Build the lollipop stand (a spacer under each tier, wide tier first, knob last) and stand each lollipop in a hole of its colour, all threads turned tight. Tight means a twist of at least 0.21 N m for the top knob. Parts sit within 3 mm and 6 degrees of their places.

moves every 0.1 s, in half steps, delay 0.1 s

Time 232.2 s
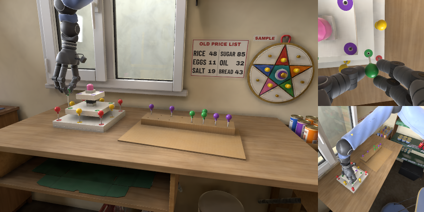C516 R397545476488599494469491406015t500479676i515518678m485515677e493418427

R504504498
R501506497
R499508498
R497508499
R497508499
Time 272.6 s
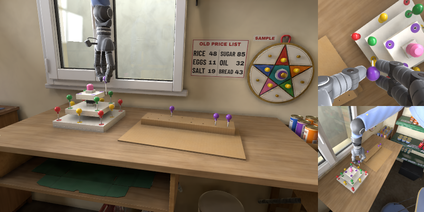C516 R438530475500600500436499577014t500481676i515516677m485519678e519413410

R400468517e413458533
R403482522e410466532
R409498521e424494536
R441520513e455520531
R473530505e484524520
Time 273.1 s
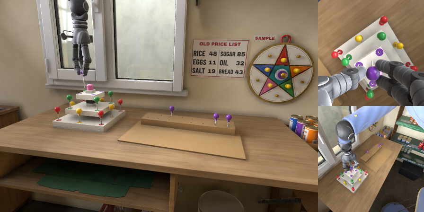C516 R413525480500600500436500577014t500481676i515517677m485519678e497405419

R495524498
hold
hold
hold
hold
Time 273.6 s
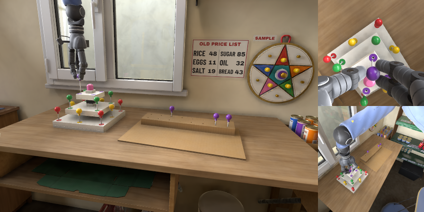C516 R410529481499600500436499577014t500481676i515517677m485519678e495408422

hold
R496500497
R494502497
R492504498
R492504498
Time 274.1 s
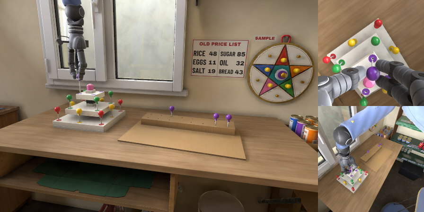C516 R409530481499600500436499577014t500481676i515517677m485519678e495408422

R494506497
R495506496
R498508496
R497508499
R497510499
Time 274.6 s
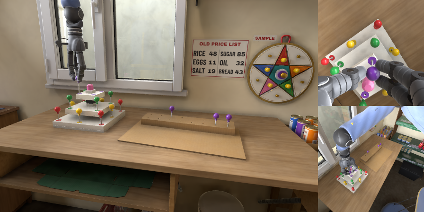C516 R408532480499600500436499577014t500481676i515517677m485519678e494410423

R496508497
R496508497
R497508499
R499508498
R498508496
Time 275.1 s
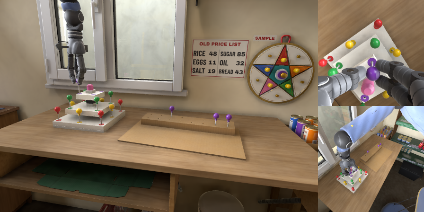C516 R408535481499600500436499577014t500481676i515517677m485519678e494412424

R496506497
hold
hold
hold
Rt500503499i500499500m500496499
Rt500501500i500499500m500499500
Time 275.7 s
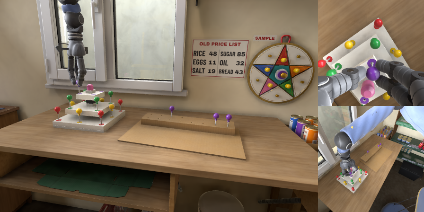C516 R408537481499600500436499577014t500481676i515517677m485519678e494413424

Rt500498500i500502500m500502500
Rt500497500i500503500m500503500
hold
hold
Rt500498500i500502500
hold
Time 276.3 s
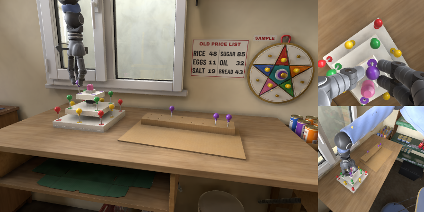C516 R408537481499600500436499577020t500478676i515520677m485522678e494413424

R499486498i500502501
R499466498
R511452499e503470485
R536450499e521470475
R565468499t500497500i500502500m500502500e546486471
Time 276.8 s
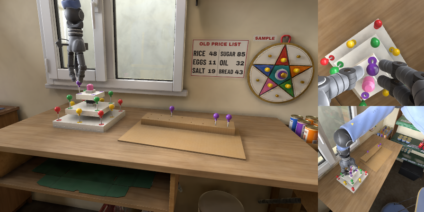C516 R409531481499600500436499577023t500477676i515522678m485522678e495409422

R589498500e562506472
R600520501t500498500i500502500e567518473
R602526500e566520471
R602524500e563516469
R602524500
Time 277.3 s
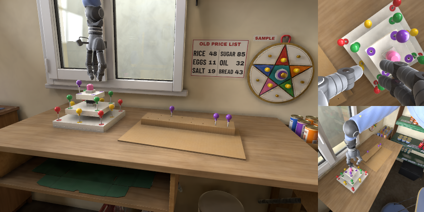C516 R433531481499600500436499577028t500474676i515524678m485524678e511409414

R601524498
R599524499
R600524501e551518468
R603524502e547516468
R600522501e547520468
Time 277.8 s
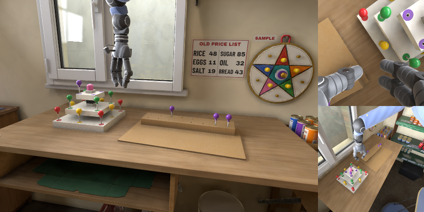C516 R461538481498600500436499577028t500474676i515524678m485524678e528414404

R602524500e547524468
R602524500e542520468
R602522500e548538470
R600522501e552554470
R602524500e544546472
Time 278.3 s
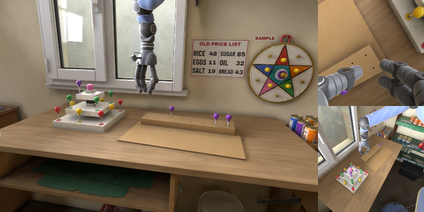C516 R489545482499600500436499577028t500474676i515524678m485524678e541419394

R599526499e532532476
R596526501e527526479
R577530500e520526487
R549532499e515532494
R523524497e512534498
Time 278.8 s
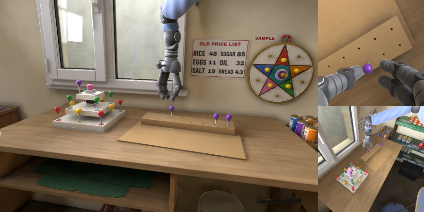C516 R514553483498600499436499577028t500474676i515524678m485524678e550428387

R506510499
R499498498
hold
hold
hold
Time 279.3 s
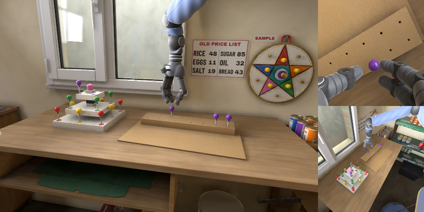C516 R518557483499600500436500577028t500474676i515524678m485524678e552431386

R496516500
R494534501
R494542501
R496536500
R496520497e503528505
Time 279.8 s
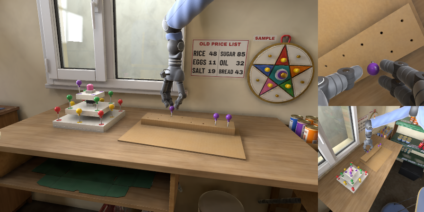C516 R517563483499600499436500577028t500474676i515524678m485524678e552435388

Re504522503
hold
Rt500504500i500495500m500495500
Rm500494500
Rt500504500i500495500
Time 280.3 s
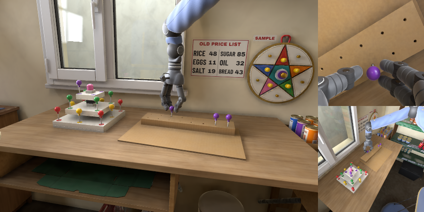C516 R517566483499600500436500577026t500475676i515524678m485524678e552438388

Rt500504501i500494500m500494500
Rt500504501
Rt500501500i500499500m500499500
Rt500503498i500498499m500497498
Rt500506497i500496498m500494497
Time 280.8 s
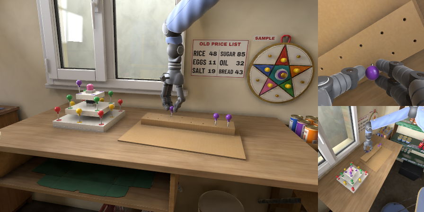C516 R517566483499600500436500577016t500479677i515518679m485518679e552438388

R497494499t500508497i500495498m500493497
R497474499i500495498
R496450497t500508497i500494498m500492498
R485438497500498500500t500508497
R469438496e488470504
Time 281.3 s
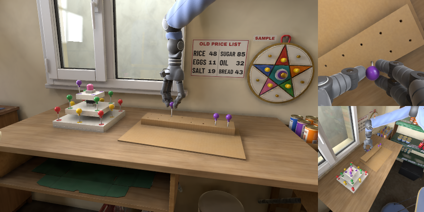C516 R517560483499600500436499577014t500480676i515516678m485517678e553436387

R438444494500494500500m500492497e480468513
R409452492499490498500e474474523
R395460490499490498500e469480530
R392462492498490501500e466482534
R392464492498488501500t500509497i500494498e462482536
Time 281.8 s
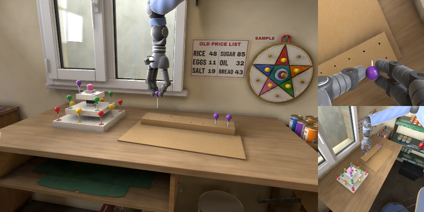C516 R497547481500600500431500572013t500480676i515516678m485517678e548428390

R392462494500488500500e459482538
R392464497500490500500m500492497e455482540
R392464501499490503500e450482542
R391462508499490503500e445482545
R394464514498488501500e440486548
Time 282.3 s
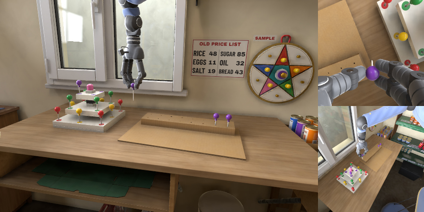C516 R468538481499600500424500565013t500481676i515516678m485517678e536421400

R393464521500488500500e433484549
R395464524500490500500e429486549
R395462529501490502500e417464544
R397464532501490502500e407450538
R399464536500490500500e405462539
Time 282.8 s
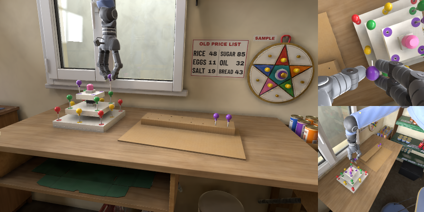C516 R441529488499600499418500557013t500481676i515516678m485517678e517414413

R400472538500488500500e412488543
R401484539501488502500e414502543
R406498536501490502500e418510542
R434516524
R465528512502496499500
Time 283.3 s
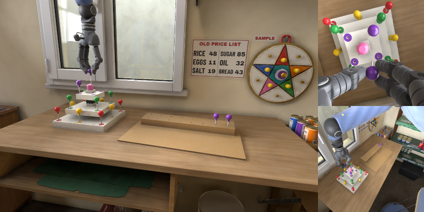C516 R415525498499600499412500548013t500481676i515516678m485517678e492408423

R489522501
hold
hold
hold
hold
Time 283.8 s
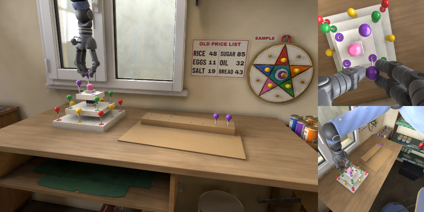C516 R413529499500600499412500547013t500481676i515516678m485517678e488411426

hold
R496500497
R495502496
R495502496
R494502494
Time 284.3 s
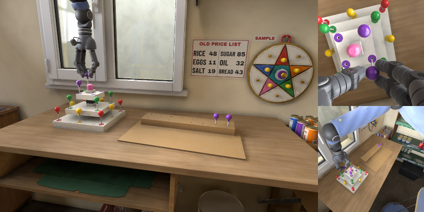C516 R413530499500600499412500547013t500481676i515516678m485517678e488411426

R494504494
R496508497
R497510499
R497510499
R496508497
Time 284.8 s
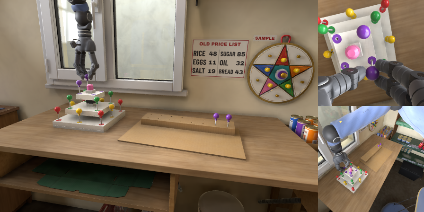C516 R412532499500600499412500547013t500481676i515516678m485517678e488413427

R498508496
R498508496
R496508497
R496508497
R497508499
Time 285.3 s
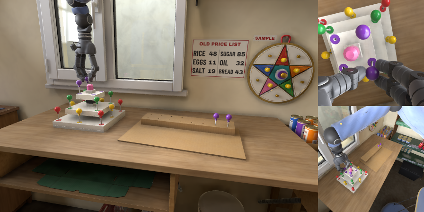C516 R412535498499600499412500547013t500481676i515516678m485517678e488415428

R499506498
hold
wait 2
Rt500504498i500497499m500496498
Rt500501500i500499500m500499500
Rt500498500i500502500m500501500
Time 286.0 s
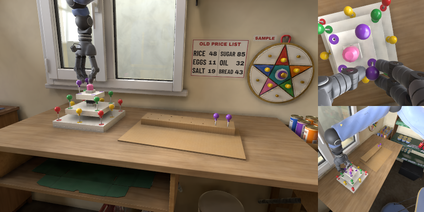C516 R412537498499600499412500547014t500480676i515516678m485517678e489416428

Rt500497500i500503500m500503500
Rt500497500i500504500m500504500
hold
Ri500503500m500503500
hold
R496486497i500502500
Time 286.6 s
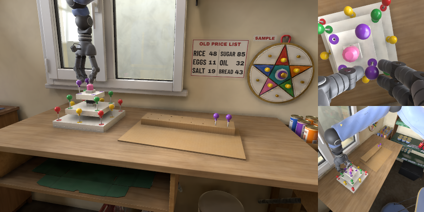C516 R412537498499600499412500547022t500477676i515521678m485522678e489416428

R497464499e497484495
R511452492500496500500e510474485
R535456481500492500500e532472476
R563474469500490500500t500498500i500502500m500502500e557480467
R586490461500488500500e574490460
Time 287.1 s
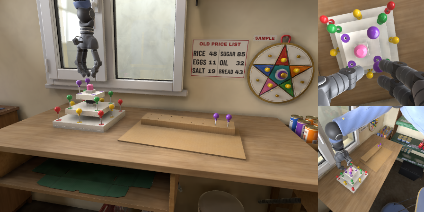C516 R418528496499600500410500544024t500476676i515522678m485523678e492410424

R595506456500486500500t500498500e582500458
R595510456500484500500e579502458
R594512455497484499500e577506457
R594516455497484499500e573506454
R592516456500486500500e571504451
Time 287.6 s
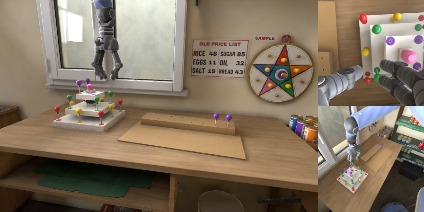C516 R443531485499600499405499531027t500474677i515524678m485524678e513408412

R595516456500486500500
R596516458499484498500
R597518462499484498500
R597516464499486498500e560510447
R598516466499486498500e558510447
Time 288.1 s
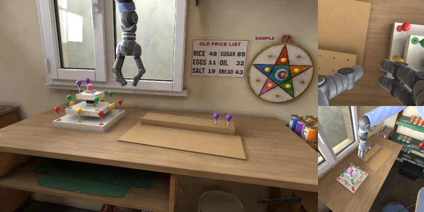C516 R470536474499600499401499517027t500474677i515524678m485524678e533410397

R597514469500484500500e564530446
R598516471500484500500e570548444
R600518471499486498500
R602516475501486497500
R600514479501486497500
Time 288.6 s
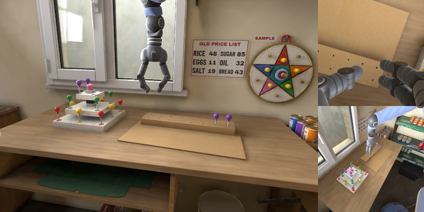C516 R497541466499600499400499503027t500474677i515524678m485524678e550417382

R600514479499484498500e536516453
R602514482499484498500e533514455
R602516484500486500500e539534454
R602518487502486499500e539548459
R603518486501486497500
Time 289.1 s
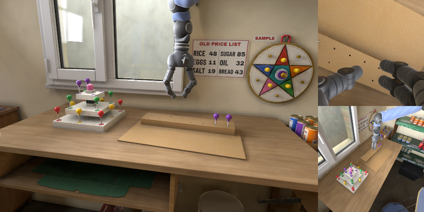C516 R525546462499600499401498489027t500474677i515524678m485524678e561423368

R603516488501484497500
R600516488501484497500
R597520487501486497500
R595522488501486497500e519540481
R580524489499488498500
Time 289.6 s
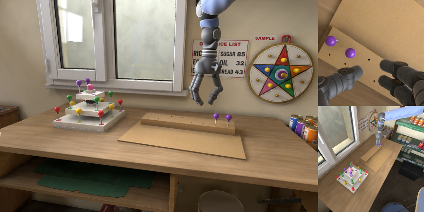C516 R553552459499600499403499475027t500474677i515524678m485524678e568430358

R557526492500492500500
R528518497502494499500
R508506498
R498496496501500497500
hold
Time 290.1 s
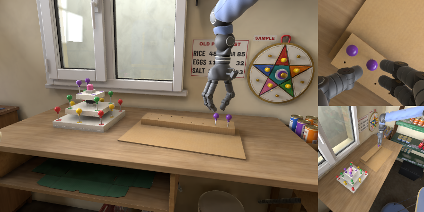C516 R564557458499600499405499469028t500474677i515524678m485524678e571436355

R497496499
R500508500
R499524498
R501536497
R499538498e505542509
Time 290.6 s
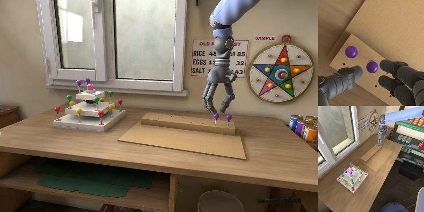C516 R564561458500600499405499469028t500474677i515524678m485524678e571437356

R497528499e506540503
Re504526503
R496498497
hold
Rt500505500i500495500m500494500
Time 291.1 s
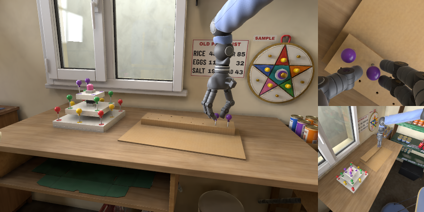C516 R564566457500600499405500469028t500474677i515524678m485524678e572443356

hold
Rt500505500i500495500m500494500
Rt500505500i500495500m500495500
Rt500502499i500498499m500498499
Rt500505498i500496498m500495498
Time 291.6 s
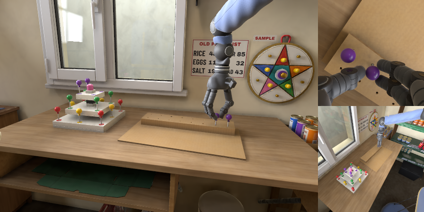C516 R564566458500600499405500469016t500480677i515519678m485518679e572443356

Rt500508496i500494497m500493497
Rt500509497i500494498
R497484499i500494498m500493498
R497462499
R493444499
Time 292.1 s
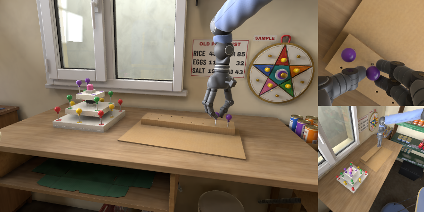C516 R564564458500600499405500469014t500481676i515518677m485517678e572443356

R486432499e496476497
R464436496e493472504
R428446497
R403460497
R394468497
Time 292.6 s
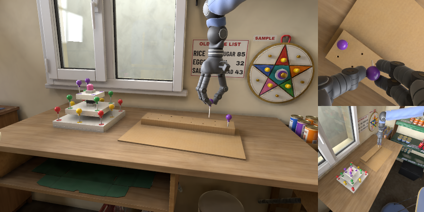C516 R553550457500600500405500469014t500481676i515518677m485517678e571436354

R392472497e486486525
R391476495e484484529
R391476495e481484533
R392476497e480486535
R391476499e477488542
